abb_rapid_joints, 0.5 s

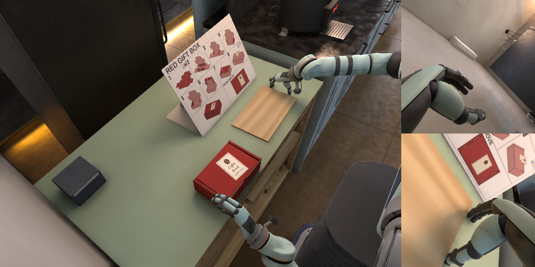R joints 33 61 -34 97 52 -72 57, 548 -380 12, 0 -21 -98, 100 -1 0, 70, tips 12 -2 105, 17 82 106, 4 80 105. L joints -6 39 -29 122 -89 -59 138, 432 247 141, 99 3 -17, -16 -5 -99, 40, tips 12 -13 105, 18 -65 105, 4 -65 105. Torso joints 221. Base. Camera 233 505 853, 42 -46 -78, -80 -60 -7
T_ROB_R: MoveAbsJ [33.3,61.0,-33.8,96.7,51.9,-71.7,57.4], vmax, fine, tool0;
T_ROB_R: g_MoveTo 70.5;
T_ROB_R: Set_thumb [12.3,-2.0,104.7];
T_ROB_R: Set_index [17.2,81.8,105.6];
T_ROB_R: Set_middle [3.5,80.4,105.3];
T_ROB_L: MoveAbsJ [-6.1,38.6,-28.6,121.6,-89.2,-58.6,138.1], vmax, fine, tool0;
T_ROB_L: g_MoveTo 39.6;
T_ROB_L: Set_thumb [12.2,-13.0,104.8];
T_ROB_L: Set_index [18.2,-65.1,105.2];
T_ROB_L: Set_middle [3.6,-65.3,105.2];
Set_torso [221.2];
Set_base [0.0,0.0,0.0];

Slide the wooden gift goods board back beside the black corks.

T_ROB_R: MoveAbsJ [35.0,61.2,-32.9,101.0,54.9,-78.9,61.6], vmax, fine, tool0;
T_ROB_R: g_MoveTo 52.5;
T_ROB_R: Set_thumb [13.5,11.5,105.8];
T_ROB_R: Set_index [17.7,73.0,107.0];
T_ROB_R: Set_middle [3.5,75.1,105.3];
T_ROB_L: MoveAbsJ [-6.1,38.6,-28.6,121.7,-89.2,-58.6,138.1], vmax, fine, tool0;
T_ROB_L: g_MoveTo 39.5;
T_ROB_L: Set_thumb [12.4,-13.1,104.8];
T_ROB_L: Set_index [18.2,-65.2,105.2];
T_ROB_L: Set_middle [3.0,-64.6,105.2];
Set_base [0.0,0.1,0.0];
